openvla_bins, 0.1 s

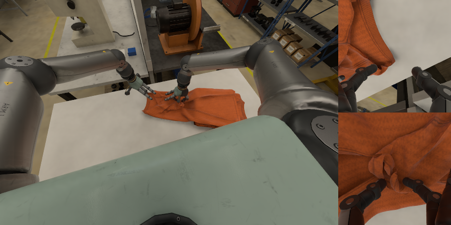R 74 -91 821, -4 43 90, -98 -18 5, 28, tips 0 -24 145, 23 97 134, 0 22 147, -23 101 130. L -194 -153 791, 14 29 95, -86 -44 27, 61, tips 0 40 145, 23 -103 129, 0 -39 147, -23 -103 129. Base. Camera 738, 0 -44 -90

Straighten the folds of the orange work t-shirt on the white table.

128 128 128 128 128 128 46 128 130 128 128 128 128 128 126 128 128 128 128 128 128 128 128 128 128 125 128 128 128 128 128 128 128 128 128 128 128 128 128 128 128
